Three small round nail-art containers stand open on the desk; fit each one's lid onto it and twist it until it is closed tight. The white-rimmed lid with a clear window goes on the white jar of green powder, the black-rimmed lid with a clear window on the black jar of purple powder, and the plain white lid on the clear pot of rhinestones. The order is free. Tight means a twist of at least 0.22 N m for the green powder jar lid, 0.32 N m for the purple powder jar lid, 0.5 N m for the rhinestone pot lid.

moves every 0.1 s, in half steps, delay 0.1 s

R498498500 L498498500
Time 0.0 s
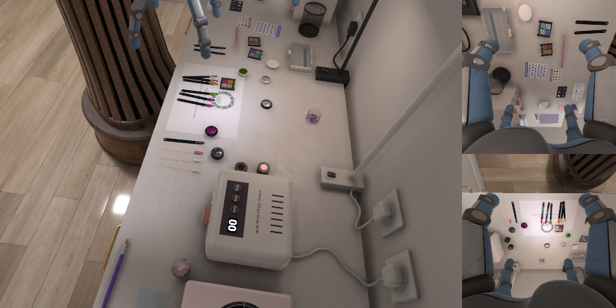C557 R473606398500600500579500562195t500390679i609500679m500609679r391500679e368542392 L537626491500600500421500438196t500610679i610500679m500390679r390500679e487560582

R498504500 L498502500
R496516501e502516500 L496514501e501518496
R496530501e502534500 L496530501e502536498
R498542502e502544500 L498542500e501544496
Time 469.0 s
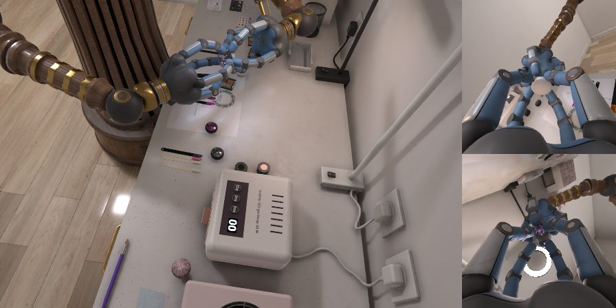C557 R500633402578501562477407530030t500476678i532492679m505526678r476502673e352611403 L505632408422499437438493578033t500528679i526496678m502475680r466499679e508618541

L498500502502500502500i496503500
L499500504505502503500i495501500m500505498
Rr501501500 L497500503507502505500t500494498i493501496m502515493r509499497
Ri457499470m509459470r504502500 L495498503507500505500t500488495i484503491m503524488r515499494
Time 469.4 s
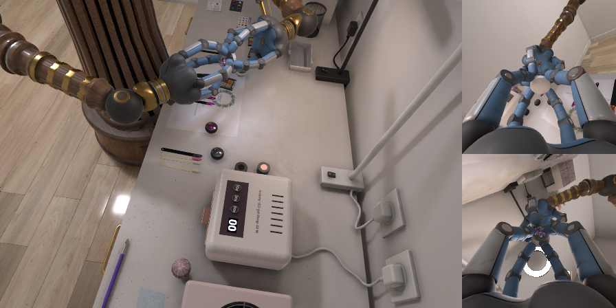C557 R499633402578501562477407529030t500476678i528499678m494525677r474501674e352611403 L506632408422500437438490578040t500531679i526498680m498471682r465501680e510617542

Rm511459470r507503499 L495500503505500503500t500483492i477503486m503530483r521499490
Ri457497470r509504498 L495500503
Rm512460471r511504497 L495500503500502500500i478503488m503529484r519499491
Rr513505495 Lm503528485
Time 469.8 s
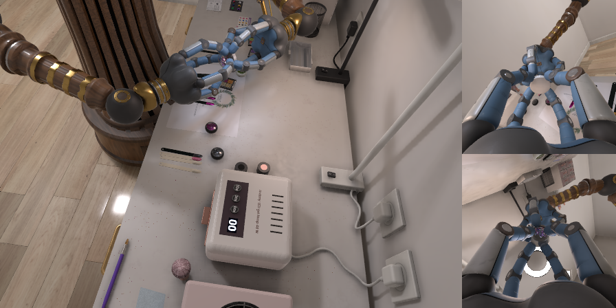C557 R499633402578500562478407529030t500476678i527500678m493525677r475502675e352611403 L506632407422500437438485577037t500529679i525499679m499472681r468500679e510618542

Rr513504492 Li478502488r518499492
L497498503
hold
hold
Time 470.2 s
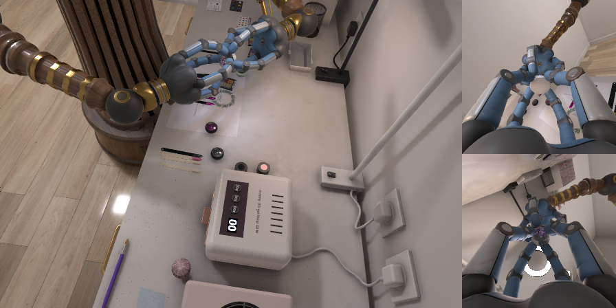C557 R499633402578500562478407528030t500476678i528499678m494525677r476503675e352611403 L506632407422499437438486577037t500529679i525499679m500472681r468499679e510618542

hold
Li478501488m503529484r518500492
Rt500489501i506501501m505510502r489496505
Rt500481501i514501501m506518502r481495506
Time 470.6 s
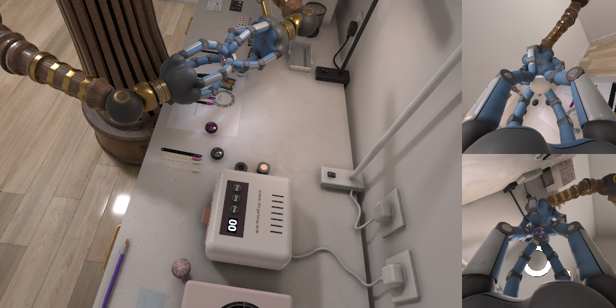C557 R499633402578500562478407528030t500476678i528499678m494525677r476503674e352611403 L506632407422499437438486577037t500529679i525499679m500472681r468500679e510617542

Rt500476501i518502500m507523502r476495506
Rt500486501i516501499m505518501r488499502
Rt500498500i505500500m501505500r497501499
Rt500504500i498499501m499497500r503501499 Li478500488m503528485r517501493
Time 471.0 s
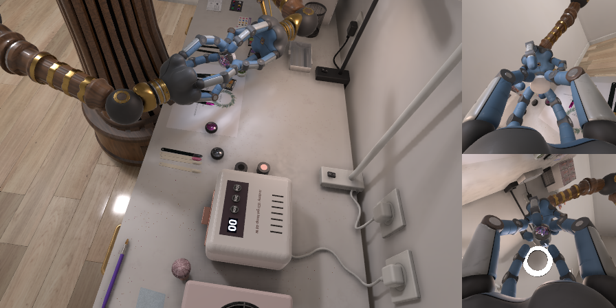C557 R500633401578500562478407529072t500454679i544501679m501545679r455498680e352611403 L505632408422500438438486577037t500529679i525500679m501473681r468499679e510617542

Rt500504500i495500500r502501499
Ri497500500
hold
hold
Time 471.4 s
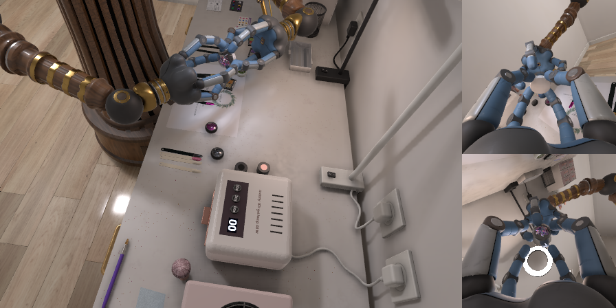C557 R500633401578501562478407529065t500458679i542500679m501543679r458500679e352611403 L505632408422500438438486577037t500529679i525500679m501473681r468500679e510617542

hold
hold
R493498497 L501498506
R486498493 L506498507502500498500t501484492m504529484r516501493
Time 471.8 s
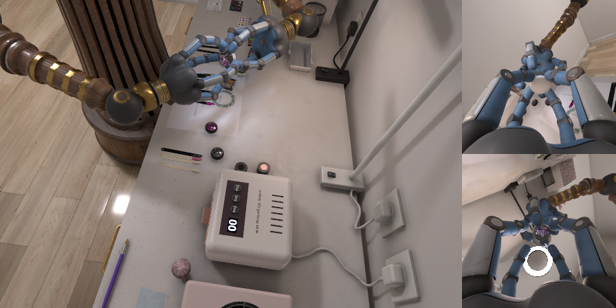C557 R499633401578501562478407529064t500458679i542500679m500542679r458500679e352611403 L505632408422500438438486577037t500529679i525500679m501473681r468500679e510617542

R479498486502500500500 L510500510503500495500
R469498480504500501500 L515500511504500491500
R459498472507500505500e479490490 L516502509506500489500
R451498470510500508500e470486486 L516502507507500486500
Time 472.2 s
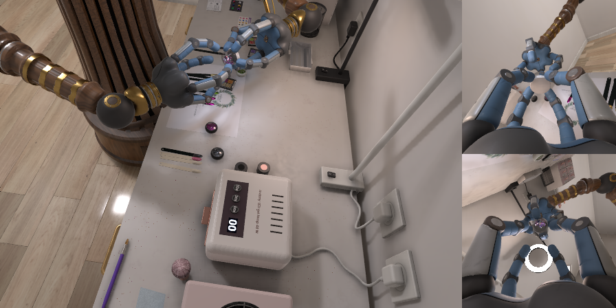C557 R494633397579500562479406526064t500458679i542500679m500542679r458500679e350611403 L508633410422505438438486577037t500529679i525500679m501473681r468500679e511617543

R438498466515500513500e463488490 L517502504511500483500t501484492i478499488r515501494
R427496467520498516500e458488493 L519502502512502481500
R421496468522498518500e456484493 L523504501512502479500
R420496472522498518500e452484496 L525506501513500475500
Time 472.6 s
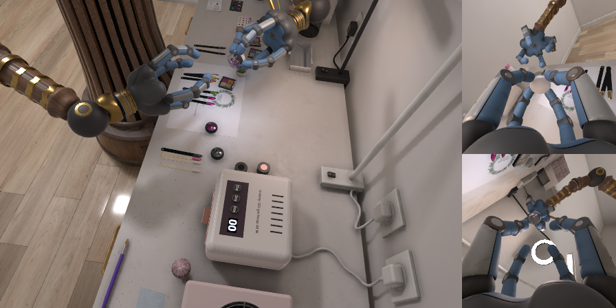C557 R480633390579500562489402514064t500458679i542500679m500542679r458500679e340609402 L513635410423520439437488576037t500529679i525500679m501473681r468500679e517613545

R419496477524498517500e450484496 L526506498514500472500
R418496479525498519500e450482496 L528508496516502472500
R416496481525498519500e449480499 L527510494518502470500
R417494483524498517500e449478501 L531510493518502468500t501484492i477499487r514501494
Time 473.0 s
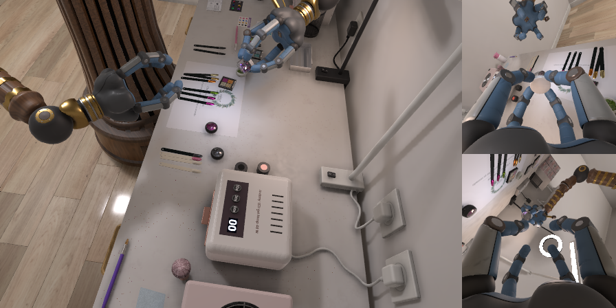C557 R462632384579500561504400496064t500458679i542500679m500542679r458500679e328606402 L519638409429542444435493576037t500529679i525499679m501473681r468500679e527606545

R417494487522498518500e451478502 L533510493518502468500t501484492
R420494489522498518500e453478502 L533510491518504470500t501484492
R428496489520498516500e459480501 L534512488518504470500t501484492
R437496491517498513500e467482501 L536512486520504469500t501484492r513501494
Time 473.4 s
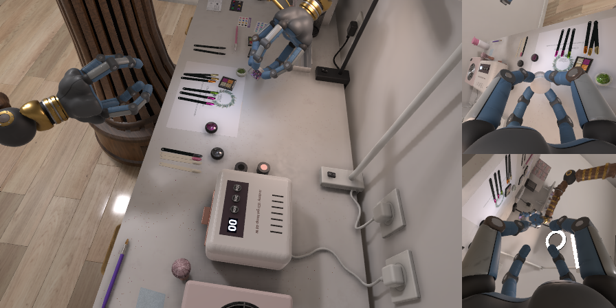C557 R445631381579500561517404478064t500458679i542500679m500542679r458500679e315601404 L527641407441565453436498577037t500529679i525499679m501473681r468500679e537595542

R448496495514498509500e473484500 L538514486520504469500t501484492r513501495
R459498499510498508500e479486498 L540514485518504468500t501484492
R471498500508498507500e489490498 L542514485518504468500t502484492
R482496500505500503500e495492497 L541516483520506469500t502484492
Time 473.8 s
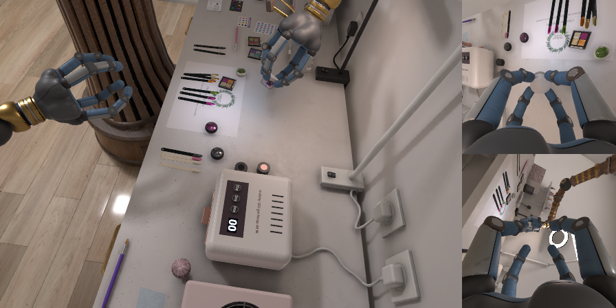C557 R434631379579500562524408469064t500458679i542500679m500542679r458500679e308598405 L536645404457583465439501579037t500529679i525499679m501473681r468500679e546583533

R492498502502500502500e501496496 L545518480520506469500t502484492
R498498502e505500495 L548518477520506469500t502484492
L550520477518506471500t502484492r513501495
R498498502 L552522476518506471500t502484492
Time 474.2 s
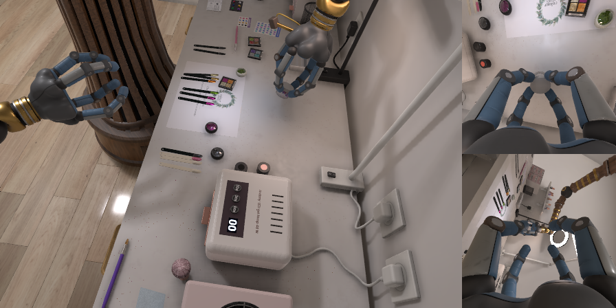C557 R433631379579500562526409467064t500458679i542500679m500542679r458500679e306597405 L548650400476595481443502582037t500529679i525499679m501473681r468500679e550572518

L552522476517504474500t502484492e490460416
L552522476515504476500t502484492
L549526479514504481500t502484492
L543528482511504485500t502484492
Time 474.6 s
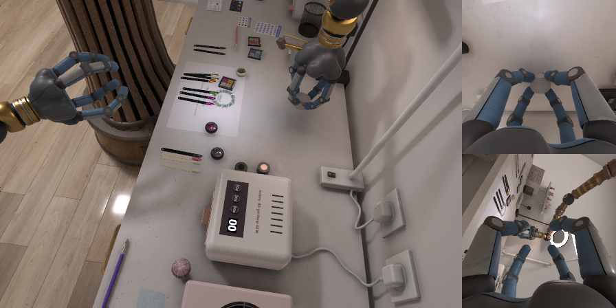C557 R432631379579500562526409468064t500458679i542500679m500542679r458500679e306597405 L560656394493600494447501585037t500529679i525499679m501473681r468500679e548564502

L534528487506502489500t502484492r512501495
L525528493502500491500t502484492
L516528499501500496500t502484492
L508524500t502484492
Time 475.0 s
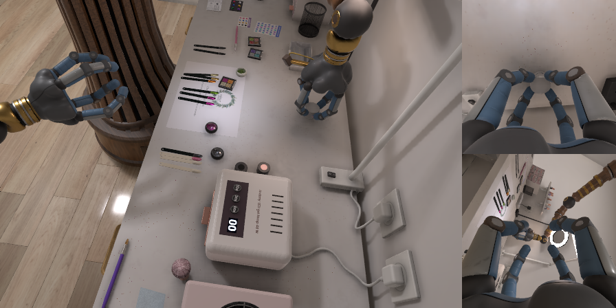C557 R432631379579500562526409468064t500458679i542500679m500542679r458500679e306597405 L567663391499600499448500585037t500529679i525499679m501473681r468500679e543563490

L502518502500500498500t501486493i481499489m505526486r510501496
L498512502t501488495i484499492m504523489r508501497
L498506502t501488495
Lt501488494i481499490m504523488
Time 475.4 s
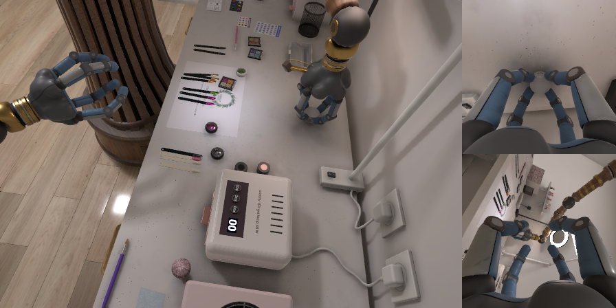C557 R432631379579500562526409468064t500458679i542500679m500542679r458500679e306597405 L568666391500600500448500586037t500530679i525499679m501473681r468500679e540565488

Lt501487494i479499489m504525487
Lt501488494i480499490m504524488r508500497
Lt501488494i481499490m504523488
Lt501488494
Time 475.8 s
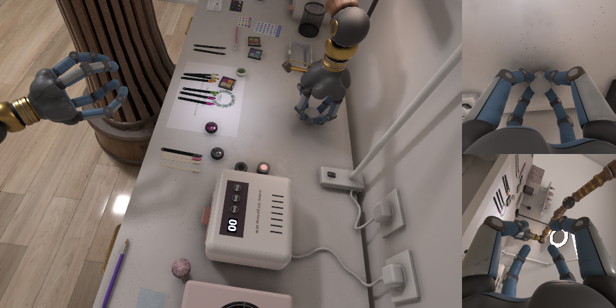C557 R432631379579500562525409468064t500458679i542500679m500542679r458500679e306597405 L568666391500600499448501586037t500530679i525499679m501473681r468500679e540565488

R503498503
hold
hold
hold
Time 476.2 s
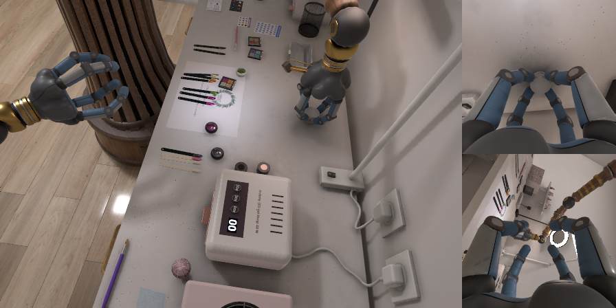C557 R433631379579500562525409468064t500458679i542500679m500542679r458500679e307597405 L568666391500600499448501585037t500530679i525499679m501473681r468500679e540565488

Lt501494498i490499496m502512495r504500499
Lt500500501i499500500m500501500r501500500
Lt500501500i501500500m500499500r499500500
Lt500501499i501500499m500499499r498500499
Lt500502499i501500499m500498499r497500500
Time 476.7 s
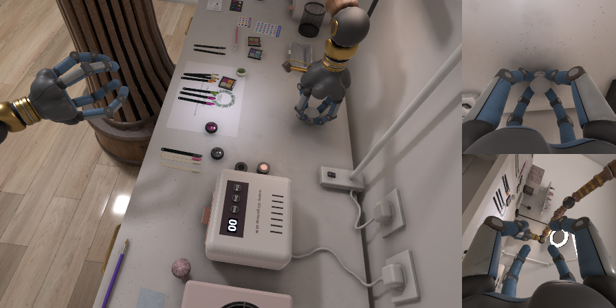C557 R433631379579500562525409468064t500458679i542500679m500542679r458500679e306597405 L568666391500600500448501585041t500531680i527499680m500471682r467500680e540565488

Lt500503499i502500499m500498499r497500500
Lt500508500i511500500m500489499r492500500
Lt500513500i516500500m500485499r488500500
Lt500509500r491500499
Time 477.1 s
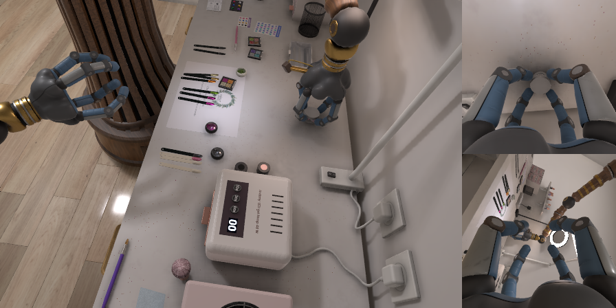C557 R433631379579500562525409468064t500458679i542500679m500542679r458500679e306597405 L568667391500600499448501585053t500537679i533499679m500465680r461500679e540565488

Lt500504500m500493499r497500500
Lm500498499
hold
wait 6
L498494502
